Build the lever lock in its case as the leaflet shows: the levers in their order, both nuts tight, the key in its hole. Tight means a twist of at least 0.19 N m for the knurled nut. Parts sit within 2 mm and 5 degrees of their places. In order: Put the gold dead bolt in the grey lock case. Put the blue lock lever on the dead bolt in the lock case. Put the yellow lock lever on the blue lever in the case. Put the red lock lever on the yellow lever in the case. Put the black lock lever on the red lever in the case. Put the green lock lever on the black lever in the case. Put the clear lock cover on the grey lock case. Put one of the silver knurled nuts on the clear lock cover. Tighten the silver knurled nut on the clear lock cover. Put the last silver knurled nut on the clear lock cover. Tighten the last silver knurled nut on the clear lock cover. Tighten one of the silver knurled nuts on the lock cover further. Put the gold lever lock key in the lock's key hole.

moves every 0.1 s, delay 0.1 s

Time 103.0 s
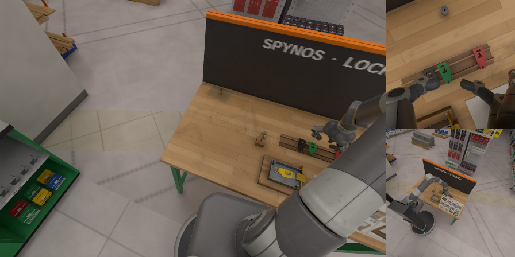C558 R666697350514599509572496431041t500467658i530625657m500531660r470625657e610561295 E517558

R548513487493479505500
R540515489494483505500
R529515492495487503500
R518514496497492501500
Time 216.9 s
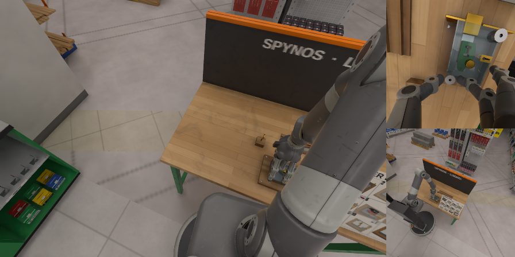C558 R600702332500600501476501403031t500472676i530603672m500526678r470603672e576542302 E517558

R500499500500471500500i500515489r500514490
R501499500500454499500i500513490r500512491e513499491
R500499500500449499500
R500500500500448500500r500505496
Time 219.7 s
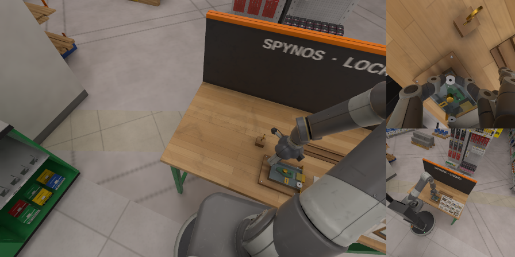C558 R600702333500600500596500529019t500478676i530608669m500519678r470610669e592544292 E517558

R500500499500552500500i500492505
R500500499500552500500i500493504m500487495r500495503
R500499499500552500500
R500499499500552500500e486498508
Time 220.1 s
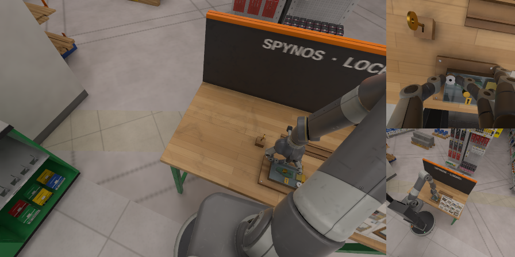C558 R600702333499600500587501452019t500478676i530600675m500520678r470602673e586542296 E517558

R500500499500552499500
R500500499500551500500
R499499499500551500500t500506498i500499500m500492497e486500507
R499499499499552500500t500501500i500499500m500499500
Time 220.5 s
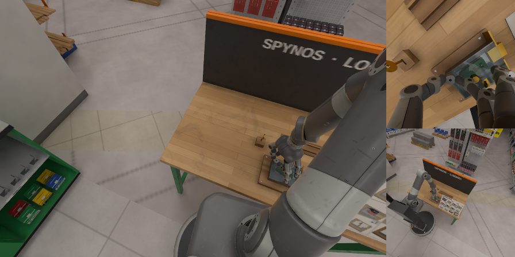C558 R601702332500600501526501403019t500477676i530599675m500519678r470601674e580542300 E517558

R499500499500544500500t500499500i500501500m500501500
R499500499500523500500t500498500m500503500
R500500499t500497500m500503500
Rt500495500i500504498m500505500r500505497
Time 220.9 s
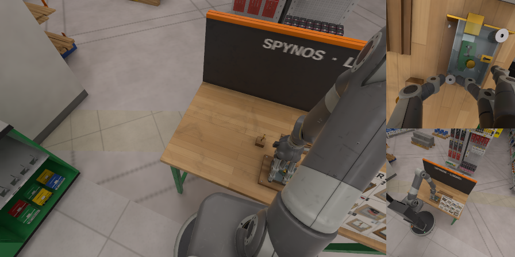C558 R600702332500600500475500403024t500475676i530599675m500522678r470601674e576542302 E517558

Rt500495499i500512492r500513491
Rt500497499i500517489m500503500r500518488
R500500500500499500500t500499500i500517488r500515490
R500499500500484500500i500512490m500501500r500511491
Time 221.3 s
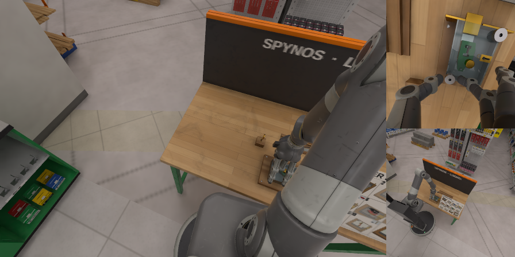C558 R600702332500600500476500403032t500471676i530613666m500526678r470616665e576542302 E517558

R501498500500462500500r500506495
R501499500500450500500i500505496e516499490
R501500501500448500500i500507494
R500500501500448500500r500503497
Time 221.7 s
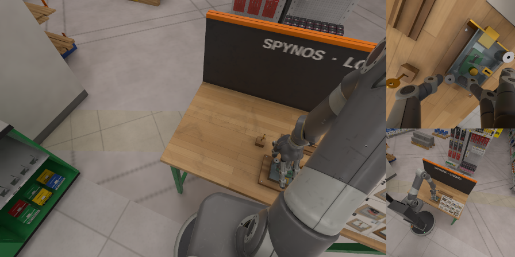C558 R600702332500600500533500406033t500471676i530619662m500527678r470622659e581542299 E517558

R499500501501448500500
R500500500501449500500i500503497r500502498e517501488
R501500500500449500500r500504496
R500500500500448500500
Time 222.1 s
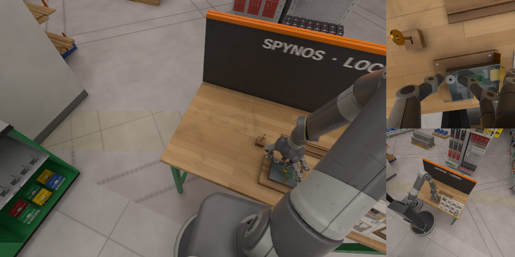C558 R601702333500600501591500458033t500471676i530623659m500527678r470622660e588542294 E517558

R499500501500448500500i500503497r500504496
R499499500500449500500r500504496
R500500500500449500500i500504496e518504488
R500500500500448500500
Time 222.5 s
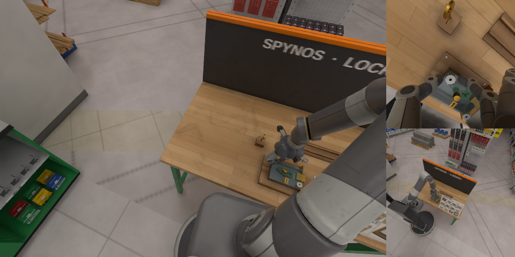C558 R600702333500600501593500537033t500471676i530622660m500527678r470622659e594544290 E517558

R500500500500448500500t500502500i500503497m500498500r500503497
R500501500500449500500t500505500m500495500
R499501500500450500500t500505500
R500501500500464500500t500505500i500503497m500495500
